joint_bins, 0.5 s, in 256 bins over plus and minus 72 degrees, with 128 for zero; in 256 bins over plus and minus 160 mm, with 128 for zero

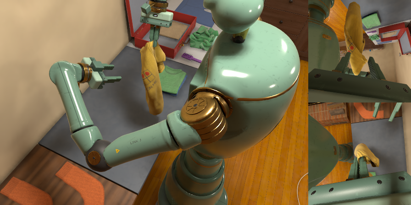R joints 106 38 -78 120 144 -96 17, 329 -57 1297, -5 38 -92, 99 13 0, 3. L joints 59 35 -41 92 154 -112 -39, 421 95 1229, -35 -78 -52, 83 -52 22, 50. Torso joints 469. Base. Camera 0 624 1862, 27 -57 -78, -90 -44 1

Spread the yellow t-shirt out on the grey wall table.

135 130 120 131 115 135 158 10 118 132 134 137 119 142 131 116 128 128 128 128
